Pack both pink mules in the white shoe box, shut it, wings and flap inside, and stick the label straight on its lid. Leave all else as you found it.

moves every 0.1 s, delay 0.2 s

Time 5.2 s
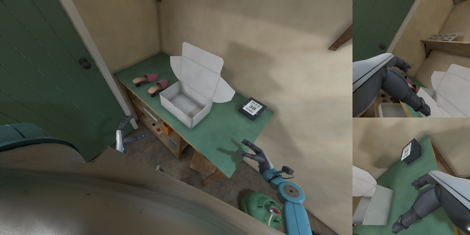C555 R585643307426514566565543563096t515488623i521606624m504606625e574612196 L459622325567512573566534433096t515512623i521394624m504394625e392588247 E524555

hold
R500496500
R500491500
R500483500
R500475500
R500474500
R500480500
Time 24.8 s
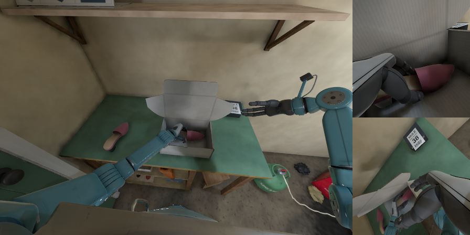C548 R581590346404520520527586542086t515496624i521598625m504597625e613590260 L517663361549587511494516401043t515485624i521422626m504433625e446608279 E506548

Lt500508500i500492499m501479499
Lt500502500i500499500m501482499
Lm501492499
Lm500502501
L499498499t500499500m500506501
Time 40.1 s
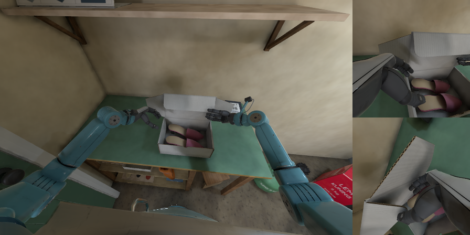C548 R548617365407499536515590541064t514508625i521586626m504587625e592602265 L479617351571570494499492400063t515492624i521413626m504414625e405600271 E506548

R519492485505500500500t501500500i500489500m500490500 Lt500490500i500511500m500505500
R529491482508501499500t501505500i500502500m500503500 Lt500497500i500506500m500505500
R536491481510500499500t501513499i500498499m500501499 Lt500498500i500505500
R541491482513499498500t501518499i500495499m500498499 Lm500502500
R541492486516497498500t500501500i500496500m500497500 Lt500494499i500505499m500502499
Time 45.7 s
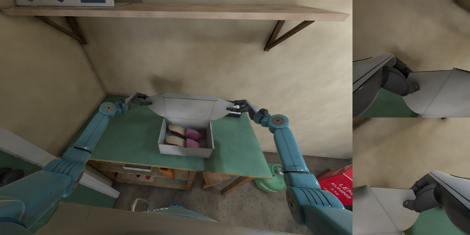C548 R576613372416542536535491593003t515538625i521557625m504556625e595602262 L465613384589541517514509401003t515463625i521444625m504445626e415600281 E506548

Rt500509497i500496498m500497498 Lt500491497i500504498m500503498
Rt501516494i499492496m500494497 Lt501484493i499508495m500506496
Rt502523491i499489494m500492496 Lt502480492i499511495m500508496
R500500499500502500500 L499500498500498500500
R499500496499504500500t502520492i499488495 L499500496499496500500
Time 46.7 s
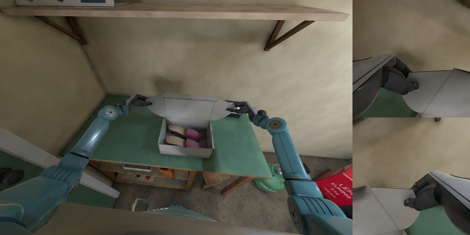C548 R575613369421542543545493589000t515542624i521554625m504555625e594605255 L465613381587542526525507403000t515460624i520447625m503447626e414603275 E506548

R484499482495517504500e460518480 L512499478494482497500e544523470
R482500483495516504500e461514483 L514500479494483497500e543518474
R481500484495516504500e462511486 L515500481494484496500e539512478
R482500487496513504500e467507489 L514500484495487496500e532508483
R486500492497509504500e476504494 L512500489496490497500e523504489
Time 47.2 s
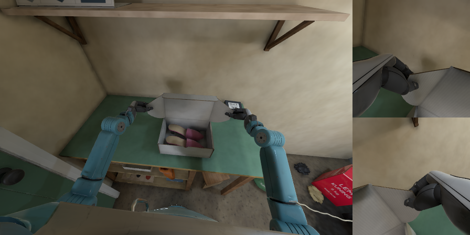C548 R570613360435543562570502572000t515542624i521554625m504555625e579614243 L468613371577543547553498415000t515460624i520447625m503447625e430614259 E506548

R491500496498505503500e486502497 L508500493497494498500
Re494501499
hold
hold
R492500497500499499500t502510497i499494498m500496499e504500497 L507500496501501501500t501491497i500505498m501504498e498500498
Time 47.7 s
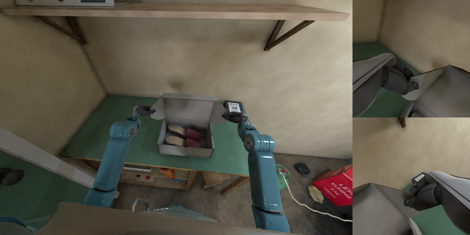C548 R566612356443543570580509560000t515542624i521554625m504555625e568617239 L472612366570543557566491425000t515460624i520448625m503447625e440616253 E506548

R487500494501498498500t501500500i500499500m500499500e509500492 L512499491502502501500t500499500i500501500m500501500e497501494
R481500491503496497500t500499500i500501500m500501500e510500489 L517500487503504502500t500501500i500499500m500499500
R477500490503495497500t500499500i500501500m500503500e504501489 L520500486503505503500t500501500i500498500m500498500
R474500491502494498500t499499499i500501499m500503500 L523500487503506502500t500501499i500499499m500497500
R475500494502492498500t499499499i500500499m500503500 L523500489502508501500t499501499i500500499m500497500
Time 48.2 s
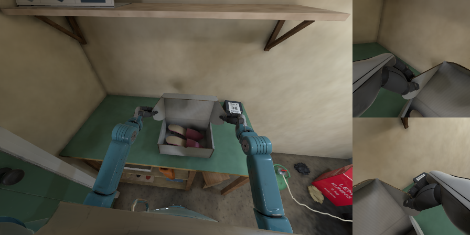C548 R561612354443544570579505561001t516539625i521556626m504555625e571617237 L476612363570543556565494424001t515462625i520446625m503447625e439617251 E506548

R485500497501490499500t499493499i500505499m500508500 L514500493501510500500t499506499i500495499m500491500
R497500498500488500500t499487498i500510498m500513500 L504500496500513500500t499512499i500489499m500483500
R511500500500485500500t499481497i500515497m501516500 L490500501500516500500t499518498i500484498m501486499
R523499501500482500500t500480499i500521497m501517500 L478499506500518501500t500520499i501478498m501483500
R528499504499481500500t501483500i500525497m500518500 L473499509500519501500t500517500i501474497m501484500
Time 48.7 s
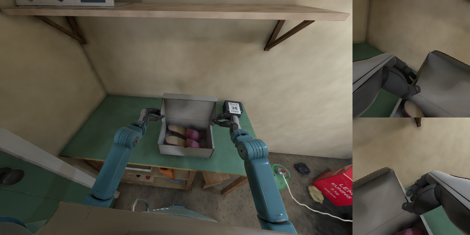C548 R553612350435544562570502572020t515530625i521567626m503564625e576616234 L483612358577543547553498415021t515471624i520434626m503436626e434616250 E506548

R528498506499480499500i500521498m500512500 L475498511499519501500t501510501i501479497
R526498506499480499500t500495501i500505501m500507500 L476498512499519501500i500496501m500492500
R527498507499482498500i500494503m500502500e545457520 L477498512499519501500i500506502e454453532
R526498508499482498500i500490503e520474521 L477498513499519502500i500509503m500499500e473463528
R522496510499481498500e503488525 L479497514499519502500i500506501
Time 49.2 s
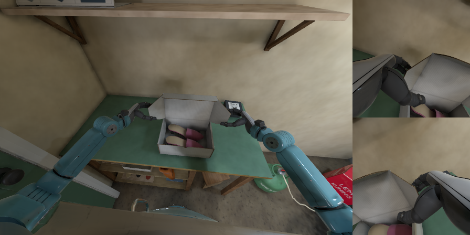C548 R564612351418545536541502591068t515508624i521596622m504586625e612598241 L472612361587545519522499402069t515493624i521404623m504414626e401600265 E506548

R517495512500480499500e494493532 L485496515500519502500
R513495514500480498500 L490495516501520502500
R510495516500481497500 L494494518501520502500
R506495518500482497500 L498494520501519503500
R501495522500484497500 L504495522501516503500
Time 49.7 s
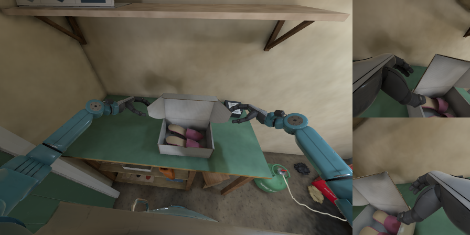C548 R575610356413548507509502600064t515507625i521586625m504587625e614590256 L462611368587549489488498401065t515493625i521414625m504413626e398589280 E506548

R495494526500486496500 L510494524501514504500
R487493527500489495500 L518493523501510505500
R481494525501493495500 L524493520501507504500
R476495518501496496500 L527495513501504503500
R474495512 L529495506501501503500
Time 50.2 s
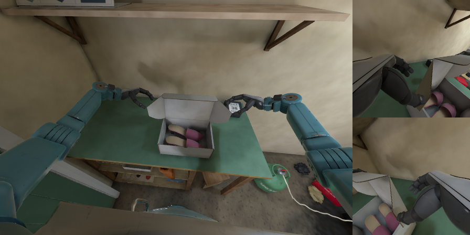C548 R574607367417553483481502598064t515507625i521586625m504587625e603577282 L465607378578553466461499408065t515493625i521414625m504413626e415579301 E506548

R473497506500500498500 L528497500501500502500
R474499500501501498500 L525499495502500501500t500499500
R477501495504501499500t501500500 L521501490504499500500
R480502491508500500500 L518501487508499499500
R483503489512500500500 L514503486512499498500
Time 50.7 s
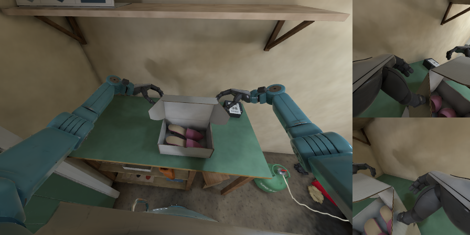C548 R561605372420557481477501597064t514507625i521586625m504587625e597576288 L479605381574557464457499410065t515493625i521414625m504413626e423577306 E506548

R486504489515501500500 L512504487515500497500e487520481
R491504491513501500500 L508504489513500498500e490516484
R494503494510500500500t502502500 L505503492509499499500t501498500e494512488
R496501497505500500500 L503502496505499499500e498507493
L502502499
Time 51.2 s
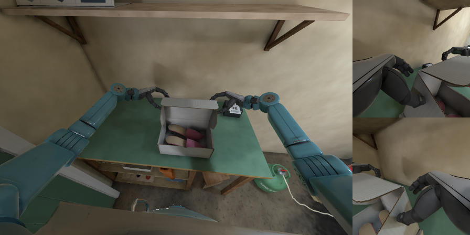C548 R553607368421561493478482596065t514506624i521586625m504587625e600587277 L486606375576561477458518411065t515494624i521414625m504413626e417586297 E506548

hold
hold
R499503496503500500500 L500503496502500499500
R498504491506500500500e506508487 L499504491506500499500
R497506485510500500500 L499506484510500498500t502498500
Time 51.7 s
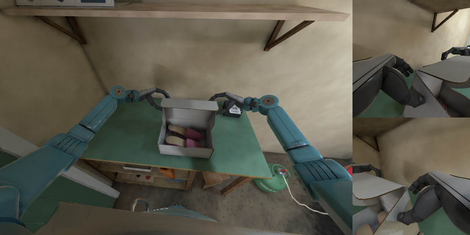C548 R552607367421562496478478595064t515507624i521586625m504587625e600589276 L487607374576562480459523412064t515493624i521414625m504413626e417588296 E506548

R497507480514500500500t501501500 L498507479513500497500
R497509477517499500500 L498510477516501496500t502499500
R497511476518499501500 L498511477517501496500
R497512477517498501500 L498513477517502495500t501501500
R498514478517498501500 L498514478517502495500
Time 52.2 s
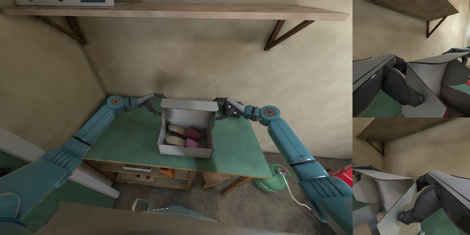C548 R551610359422562508477459588063t515508624i521587625m504587625e602596264 L486609366578561491459541418062t515491624i521414625m504413626e413596285 E506548

R498516480518497502500 L498516480517502495500
R498517481518497502500t501499500i500498500 L498517481517503495500
R498517483517497502500 L498517483516503495500t501501501
R498517485515498501500 L499516485515503496500
R498513488512498501500 L500513488512502497500
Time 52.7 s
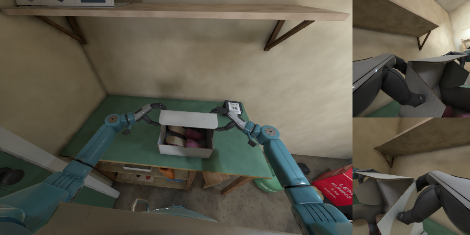C548 R550617349420555524475433570064t515508624i521587625m504587625e595606252 L485616356583555507461567437063t515492624i521413625m504413626e417606271 E506548

R499509492508498500500i500498500 L500509492508501498500
R499505496 L500505496t500501500
R499502499501500500500t501500501 Lt500497500i500504501m500502500
Lt500492499i500506500m500503499
Li500507500
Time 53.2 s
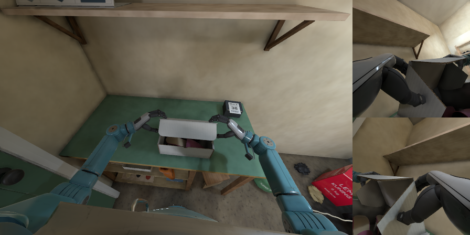C548 R550622344419549531473421555064t515507624i521587625m504587625e590610248 L484622351586549514463579451064t515493625i521413625m504413626e422610266 E506548

Lm500502500
Lt501495500i500507500m500503500
Rt502498500i500501500m500502500 Lt501495500m500504500
R501501498498499499500t502491500i500508500m500508500 L499501499499501501500t501498500i500504500m500501500
R502503496496499498500t502487499i500511500m500510500 L497503497497502503500t501507501i500495501m500493501
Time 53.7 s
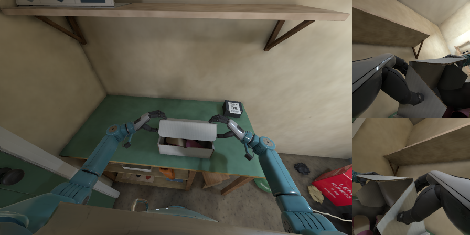C548 R550622344419549531473421555064t515507625i521586625m504587625e589610248 L484622351586549514463579451056t514488624i521416625m504416625e422610266 E506548

R503503494493498496500t501487499 L495503495494503506500t501515500i500488500m500486500
R504501492489496494500t501491499 L495502493491504508500t501516500i500487500m500486500
R504500492486496495500t500498500 L495501493487504508500t501514499i500489499
R504499493484497498500t499503500 L496499494485503505500t500506500i500493499e480488506
R502499494483498501500t499505500 L498498495483502503500t500501500
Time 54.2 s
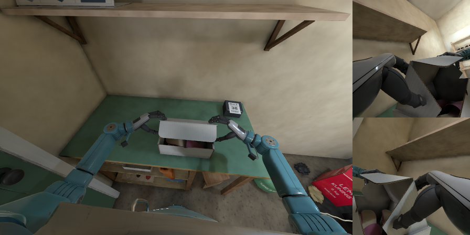C548 R551623341420555525468427560087t516494624i521596625m504596625e594608247 L483623349583555508457574448071t515496625i521409626m504410625e417608266 E506548

R501498495482499503500 L499497495482501501500i500499500
R500498495482500504500i500497501e514492501 L500497495482501500500i500503500
R500497496482500504500i500497501 L500497496482500499500
R499496496482500504500m500498500 L500496497481500499500
R499496497482500504500i500497500 L500496497481500499500
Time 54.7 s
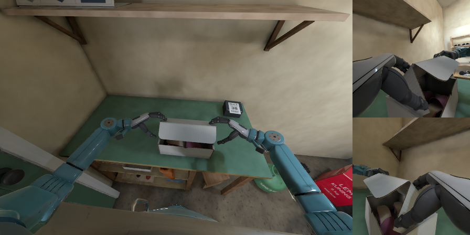C548 R552623338420559504465448578087t516496624i521598625m504598625e602604248 L481623345579559487450552431087t515503625i521400625m504402625e409603269 E506548

R499496497482500504500i500499500m500497500 L500496498481500500500
R499496498482501504500i500501499 L501496498481500500500
R498496499482501504500m501496500 L501496498481499500500m500502501
R498496499482501504500i500501500 L502496498482499500500
R497496499482501504500 L503495499483499500500m500503501
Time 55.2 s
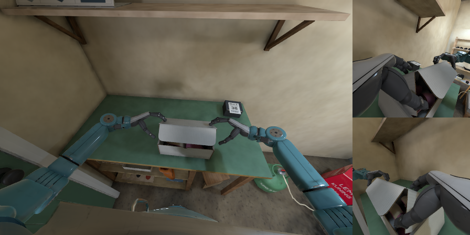C548 R551620335415551486469473591085t515497624i521595626m504598625e607600250 L481620343580551468450527417086t515503625i521403625m504402625e406600273 E506548

R496495499484502504500 L504496499484498500500m500503500
R492497499488505504500 L507497497487495499500
R488499499493509503500m499498501 L511498496492491498500
R488500498497510502500 L512500495496490498500
R490500497499508502500 L509501496499492498500e495502490
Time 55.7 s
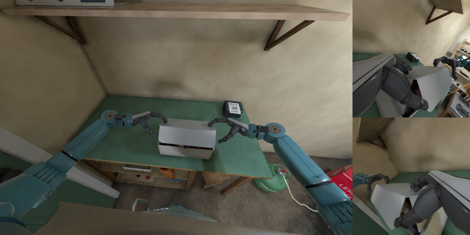C548 R549618334411538476474502597084t515497624i521596626m505596625e608598252 L483617342582538457454498411085t515503625i521403625m504403626e404597275 E506548

R494500499500505502500m499499500 L506501498500495499500
hold
R499500500
hold
hold
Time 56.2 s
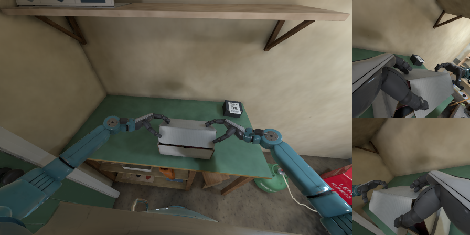C548 R545617334407534486486504599084t515497624i521596626m504595625e608599247 L488617341588534466465496406084t515503625i521403625m504404625e402598271 E506548

R500501498502500499500t500506500i500497500 L499500498502500500500t500497500i500506501
R500502497505500499500t500511500i500491500 L499501497506500499500t500491500i500511501m500500499
R500503497510500499500t500514500i500489500 L499503498510500499500t500489500i500513500m500500499
R500504499514500499500t500513500i500489500m501500500 L501504499513500498500t500489500i500510500m499500500
R500506500516501498500t500505500i500490500m501500500 L501506501516501498500t500490500i500509500m500500501
R499507501517501498500t499505500i500496500 L501507501517501498500t500492500i500505500
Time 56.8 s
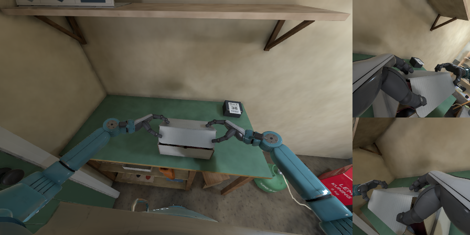C548 R545618334408537489486493599069t516508624i521587626m504596625e607601245 L487618340588537470465507406070t515494625i521415626m504404625e403600269 E506548

R499507501517500498500t499499500i500496500 L501507501517501498500t500502500i500500499
R499507500517499498500t499509500i500495500m499496500 L501507501517501499500t500496500i500503500m500503500
R499507501517499497500t500519498i500488499m499492500 L501507502517501499500t500485498i499510499m500507500
R499507502516498497500t501528495i500484497m500489500 L501506503517502499500t501473495i499517497m500511499
R499506503515498497500i499484497 L501506503516502500500i499515497
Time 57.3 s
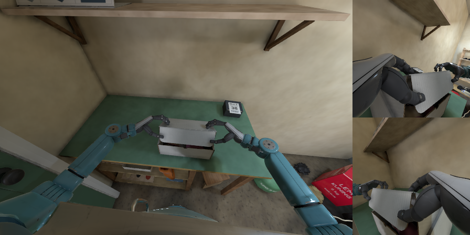C548 R545622334409542502485464592058t516514624i521579626m504595625e600607242 L488622341589542480464536414060t516488625i521420625m504405626e410606265 E506548

R500505504514498497500t500518496i499481496m500490499 L501505503515502500500t500480495i500518496m500512499
R501504503511498497500t499505499i499488498 L500504503511502500500t499492498i500512498
R501503503507498498500t499500501i500492499 L500503503507501500500t499500501i500508500
Rt499497501i500495499m500499500 Lt499503501i500505500m500501500
R501501501501500499500t499496501i500497500m500501501 L500500501501500501500t499504501i500503500m500499500
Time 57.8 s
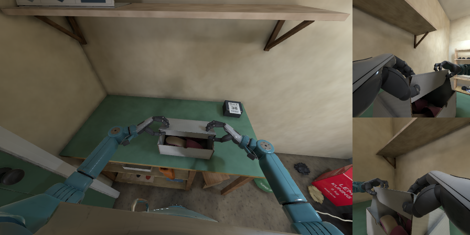C548 R544624336411545509480444580027t517532622i521568625m504580625e593610243 L489624343589545488462556427027t516469622i521433624m504421625e417609265 E506548

Rt498497501i500499500m500502501 L500500501t498503501i500502500m500498501
Rt498497500m500502500 Lt498503501i499500500
Rt498498500i499500500m500502500 Lm500498500
Lt498501500
Rt498500500 Lm500499500
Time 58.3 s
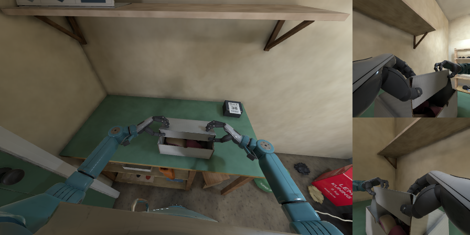C548 R544624336412546510479443579035t517525624i521568625m504582625e593610244 L489624343588545489462557428035t516476624i521433625m504420625e418609265 E506548

R500501501t498500500 L500501501i501500500
R500503500502500500500t498500500i501500500 L500503500502501500500t498500500
R500506499504500500500t498500500 L500506499504501499500i501499500
R500510497506500499500t498500500i500501500m500501500 L500510497507500499500t499501500
R499513496508500499500 L500513496509500499500m500499500
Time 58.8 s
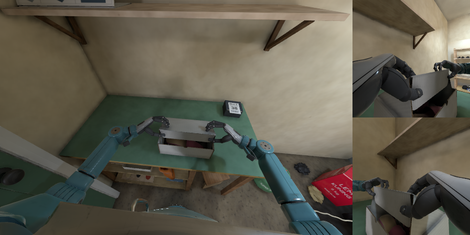C548 R544625336412545510479441578038t517523624i521569625m504583625e592610244 L488625343588546489461559429038t516478624i521432625m504419625e418609265 E506548

R499515494508500499500t498500500 L499515495508500499500
R499515494506500499500 L499515494506500499500
R499513495502500500500 L499513494502500500500
R499510495497500500500e502499497 L500510495497500501500
R499507495491500500500e508497496 L500507495491501501500
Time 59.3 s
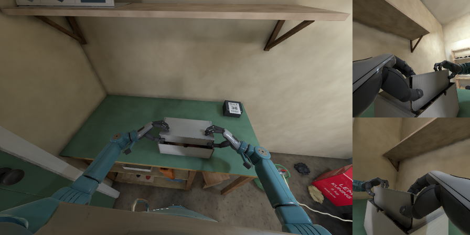C548 R544632333412545516478433571040t516522624i521571625m504583625e588612242 L488632340589545495463568437040t517480625i522430625m504418625e422612263 E506548

R499504495486499501500e511497496 L500504495486501502500
R498503495483499501500e512496498 L500503495483501503500
R499504495482499501500t500502500e513495498 L500504495482501503500i499502500
R499507494483499502500 L500507494483501503500
R499512493484499502500t500494500i500507500m500491500 L499512493485501503500t500504500i500492500m500507500
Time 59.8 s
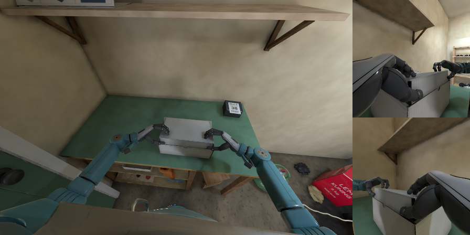C548 R544635330411546506479449583041t515522624i521571625m504585625e591611240 L488635337588546484460552424041t516480624i522430625m504417625e420611261 E506548

R499515493488500501500t500493500 L499515493488500502500t500506500i500491500
R499516494493500500500m500491500 L499516494492500501500m500507500
R499514496497500500500m500494499 L500513496i500496500
R499509498i500501500m500495499 L500509498
R500505499 Lm500500499
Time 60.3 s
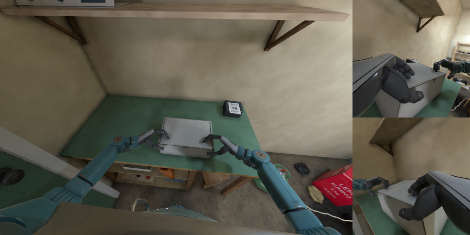C548 R543641327410544495479467592046t515516624i521577625m504578626e594610240 L487641334586544474458533416046t515484624i521423625m504423625e417610262 E506548

Rm499497500 Lm499499500
R500503499
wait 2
R501498498t500506500i500494500m499493500 L499498499t500495500i500505500m499505500
R502493497t500511500i500489500m499488500 L497492499e490497498
R505483497t500505500i500498500m499498500 L495483498t500495500i500505500e484494497
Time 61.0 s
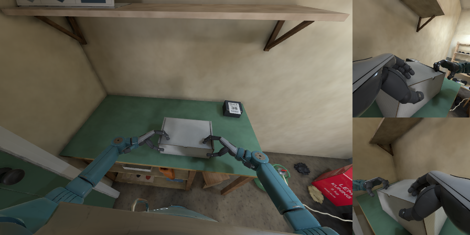C548 R543642327410544496479466592047t515516624i521578625m505578625e593610240 L487642333586544474458533416048t515485624i521422625m505422625e418610262 E506548

R507476498500501499500t501514497i500492498m500496498 L492476499499499501500t500495500i500505500m500505500
R510475501501503497500t502523493i500486496m500493497 L489473505498498502500i500505500m500505500
R512478505503506495500t500503500i500496500m500495500 L485473513496496504500t500496500i500505500m500505500
R515483512505509492500i500500502m500497501 L481474523494493507500t500496500i500505500m500505500
R517487517506511490500t500498502i500501501m500500501 L478475530492491510500t500496500i500505500m500505500
